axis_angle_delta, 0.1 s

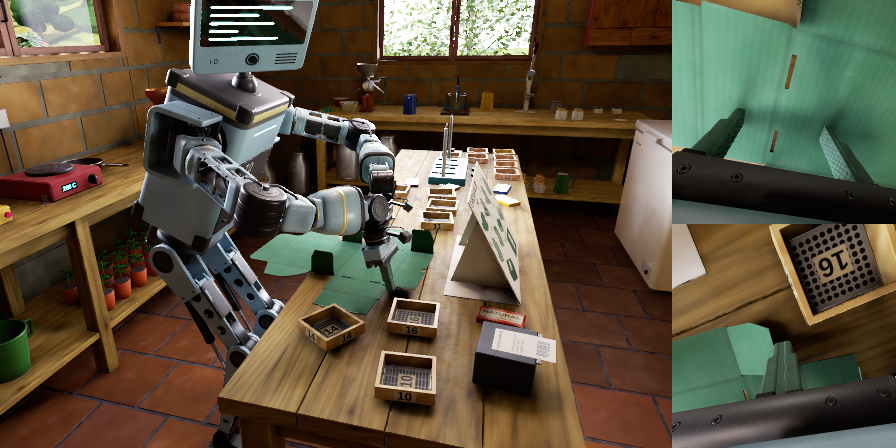R 565 -215 806, 27 -5 -96, -19 -98 0, 0. L 486 104 775, 0 0 -100, -15 -99 0, 90. Base. Camera 713 -1303 1406, -24 90 -37, 97 25 -2

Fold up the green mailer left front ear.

right position: 0.2 2.3 1.7; rotation: 0.43 0.90 0.00 2.1
left position: 0.0 0.1 -0.4; rotation: -0.74 -0.24 0.63 0.1; gripper: 9.0
base: 0.0 0.0 0.0
